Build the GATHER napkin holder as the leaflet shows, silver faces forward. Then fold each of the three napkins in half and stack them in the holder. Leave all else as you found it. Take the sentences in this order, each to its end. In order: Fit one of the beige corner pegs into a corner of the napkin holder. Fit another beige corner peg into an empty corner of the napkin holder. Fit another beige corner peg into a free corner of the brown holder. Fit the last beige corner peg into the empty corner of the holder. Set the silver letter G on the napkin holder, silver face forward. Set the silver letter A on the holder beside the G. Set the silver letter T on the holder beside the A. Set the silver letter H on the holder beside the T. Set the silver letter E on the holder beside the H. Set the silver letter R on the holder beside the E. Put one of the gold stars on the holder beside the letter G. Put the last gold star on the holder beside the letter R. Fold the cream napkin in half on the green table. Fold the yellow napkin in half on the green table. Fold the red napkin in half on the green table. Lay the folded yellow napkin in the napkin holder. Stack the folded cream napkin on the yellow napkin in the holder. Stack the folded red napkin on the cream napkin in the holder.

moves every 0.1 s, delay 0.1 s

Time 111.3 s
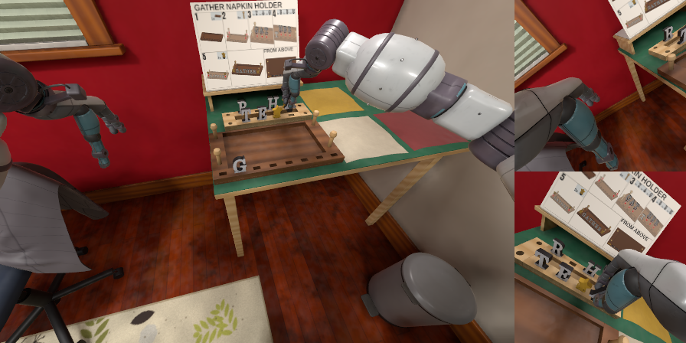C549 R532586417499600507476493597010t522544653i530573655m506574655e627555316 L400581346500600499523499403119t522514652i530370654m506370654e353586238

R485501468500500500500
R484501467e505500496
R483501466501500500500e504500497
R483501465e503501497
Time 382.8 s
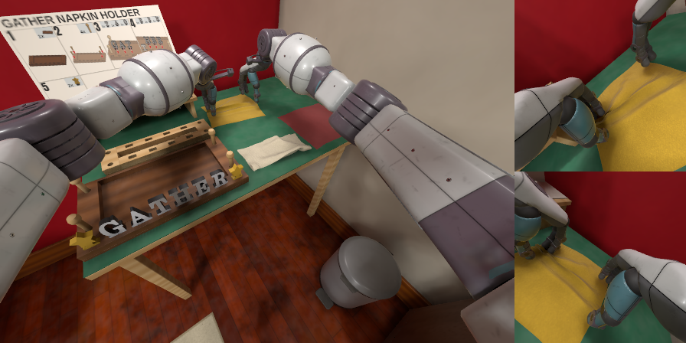C548 R493599460500600500441500581080t521508653i530608655m506608654e559555339 L449610440500600500535500406028t521467653i530419655m506420654e412549308

Lt500495500i500506500m500504500
L500501500t500494500i500506500m500504500
Lt500494499i500507499m500504500
Lt500494500i500508499m500505500
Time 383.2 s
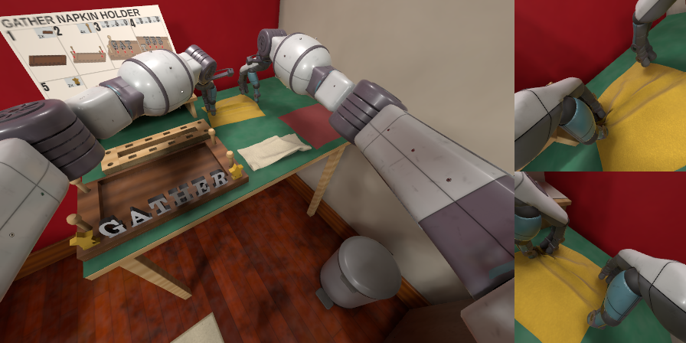C548 R493599460500600500441500581080t521508653i530608655m506608654e559555339 L449609440500600500535500406017t521462653i530425655m506425654e412549308

L501502500i500506500m500505500
Lt500495500i500505500m500505500
Lt500493500i500505500m500505500
R500501500 Lt501493499i500506499m500505500
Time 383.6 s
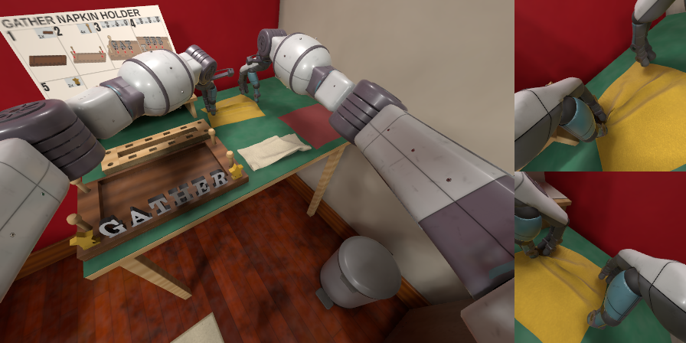C548 R493599460500600500441500581080t521508653i530608655m506608654e559555339 L449609440500600499535499406007t521459654i530432655m506431654e412549308

L499502500t501491499i500506499m500505500
Lt501496499i500505499m500505500
L500501501t501496499i500502500m500503500
Lt502485496i499508497m500504498
